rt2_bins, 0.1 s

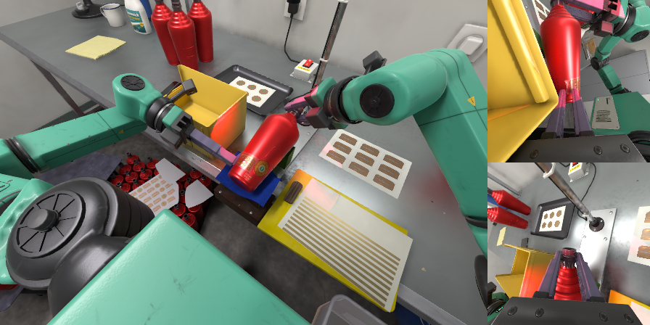R 471 157 115, 38 61 -69, 11 -77 -62, 28. L 289 208 95, 13 -93 -35, -23 -37 90, 12. Camera 111 45 414, 48 34 -81, 58 -81 0

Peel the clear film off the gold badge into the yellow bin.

0 128 128 128 128 128 128 255 128 128 128 128 128 128 217
